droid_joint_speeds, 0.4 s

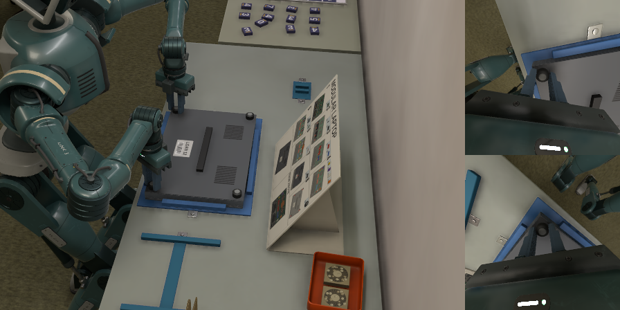R joints 78 52 -90 135 -102 89 31, 310 -166 47, 0 0 -100, -79 61 0, 25. L joints 88 54 -100 135 -99 83 -31, 307 176 46, 0 0 -100, 92 -39 0, 25. Torso joints 338. Base. Camera 657 -1420 1220, -8 76 -64, 99 12 2

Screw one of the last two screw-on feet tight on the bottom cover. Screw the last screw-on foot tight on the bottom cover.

[-0.10, 0.00, 0.09, 0.00, -0.04, 0.06, 2.24, 0.82, 0.09, -0.01, -0.10, 0.00, 0.01, -0.07, -2.25, 0.82, 0.002, 0.000, 0.000, 0.000]
